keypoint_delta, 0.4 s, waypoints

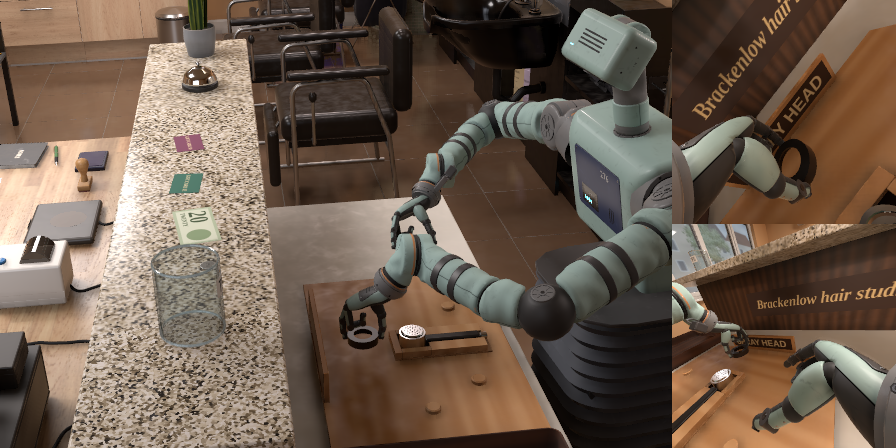R 136 945 1792, 14 57 -81, -99 0 -17, 49, tips 12 -3 104, 13 81 106, 6 36 63. L 21 1006 1540, 0 100 0, 100 0 -3, 37, tips 13 -5 105, 12 -71 105, 5 -38 54. Camera 1853, -1 45 89, 100 3 0

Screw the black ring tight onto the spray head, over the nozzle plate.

R500500500505500501496500500t500500500i500499500m500500500 L553475519485499509517499488t500493500i500507500m500500500
